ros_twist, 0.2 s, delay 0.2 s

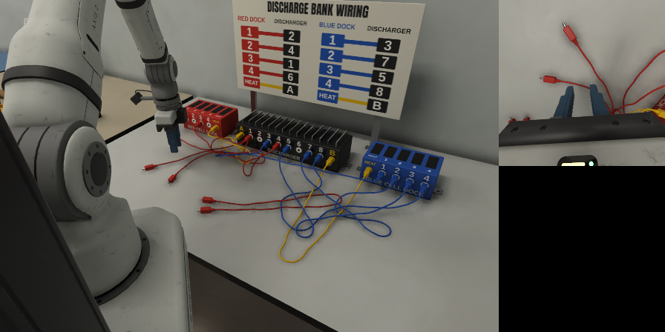R 562 -117 835, -1 0 -100, 96 -28 -1, 26. Base. Camera -309 -173 1316, 82 -15 -56, -21 -98 -4

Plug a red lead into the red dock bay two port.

twist: {linear: {x: 0.020, y: 0.134, z: -0.010}, angular: {x: 0.03, y: 0.01, z: 0.52}}
gripper: {position: 0.026}
cmd_vel: {linear: {x: 0.000, y: 0.000}, angular: {z: 0.00}}
